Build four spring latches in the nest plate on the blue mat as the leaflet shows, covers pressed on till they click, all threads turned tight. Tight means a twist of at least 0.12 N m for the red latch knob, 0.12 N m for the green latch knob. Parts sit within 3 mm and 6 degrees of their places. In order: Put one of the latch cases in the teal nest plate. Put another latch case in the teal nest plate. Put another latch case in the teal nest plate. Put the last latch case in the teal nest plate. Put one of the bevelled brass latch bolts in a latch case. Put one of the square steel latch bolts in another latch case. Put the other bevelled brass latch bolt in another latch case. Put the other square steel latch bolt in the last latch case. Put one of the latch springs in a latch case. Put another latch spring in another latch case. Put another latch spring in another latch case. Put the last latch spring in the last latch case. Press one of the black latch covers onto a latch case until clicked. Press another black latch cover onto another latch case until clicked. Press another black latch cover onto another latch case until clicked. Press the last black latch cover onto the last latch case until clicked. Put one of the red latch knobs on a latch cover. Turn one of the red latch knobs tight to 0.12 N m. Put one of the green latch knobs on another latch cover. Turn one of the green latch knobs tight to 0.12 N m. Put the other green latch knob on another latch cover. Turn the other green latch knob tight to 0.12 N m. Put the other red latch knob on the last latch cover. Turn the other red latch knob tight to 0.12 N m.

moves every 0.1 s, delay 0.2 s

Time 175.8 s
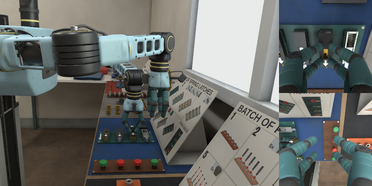C514 R518556428500600500510500401030t519476631i519523631m481523631r481477631e469507370 L498592474500600500600500510010t519513631i519487632m481488632r481513632e463524541

L499507500
L499508500
L499510500
L499512500
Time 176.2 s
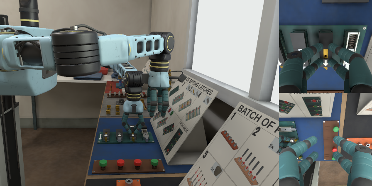C514 R518556428500600499510500401030t519476631i519523631m481523631r481477631e469507370 L498593474500600500600500510010t519513631i519488632m481488632r481513632e463525541

hold
L499510500
L499506500
L499502500
